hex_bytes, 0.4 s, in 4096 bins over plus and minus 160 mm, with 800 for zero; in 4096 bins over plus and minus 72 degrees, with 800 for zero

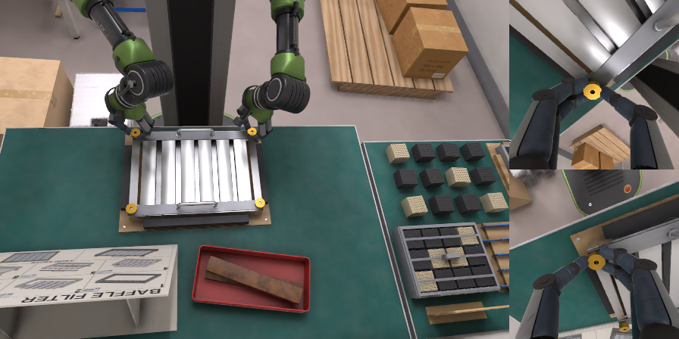R -203 822 507, 1 100 -1, 99 -1 -16, 15, tips 0 -15 145, 12 16 146, -12 17 146. L 108 822 540, 1 100 -2, -70 2 72, 14, tips 0 16 144, 12 -16 147, -12 -14 146. Base. Camera 877, 12 88 45, 99 -14 0

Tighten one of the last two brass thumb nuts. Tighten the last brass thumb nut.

80E8107FE7B07DDD30FFF8008008008008008008008008007EE80280184682DD22FF7800800800800800800800800800800800800
